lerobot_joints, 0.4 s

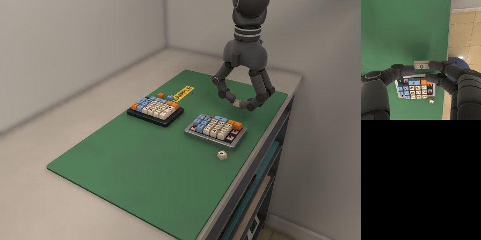R joints 105 40 -114 111 -73 5 -42, 712 -213 58, 0 0 -100, -93 -37 0, 24, tips 0 -24 158, 15 25 161, -15 20 158. Torso joints 696. Base. Camera 194 257 458, 73 -41 -55, -49 -87 -1
{"j1.pos": 105.0, "j2.pos": 39.9, "j3.pos": -114.2, "j4.pos": 111.3, "j5.pos": -72.5, "j6.pos": 5.0, "j7.pos": -41.6, "grip.pos": 16, "thumb_x.pos": 0.0, "thumb_y.pos": -24.2, "thumb_z.pos": 158.4, "index_x.pos": 15.2, "index_y.pos": 25.3, "index_z.pos": 160.6, "middle_x.pos": -15.2, "middle_y.pos": 19.7, "middle_z.pos": 158.3, "t1.pos": 695.8, "forward.pos": 0.0, "left.pos": 0.0, "turn_left.pos": 0.0}

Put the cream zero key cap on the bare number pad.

{"j1.pos": 102.9, "j2.pos": 38.3, "j3.pos": -110.6, "j4.pos": 114.7, "j5.pos": -74.6, "j6.pos": 3.9, "j7.pos": 1.8, "grip.pos": 6, "thumb_x.pos": 0.0, "thumb_y.pos": -20.4, "thumb_z.pos": 156.5, "index_x.pos": 15.2, "index_y.pos": 19.1, "index_z.pos": 158.4, "middle_x.pos": -15.2, "middle_y.pos": 19.6, "middle_z.pos": 158.4, "t1.pos": 694.1, "forward.pos": 0.0, "left.pos": 0.0, "turn_left.pos": 0.0}
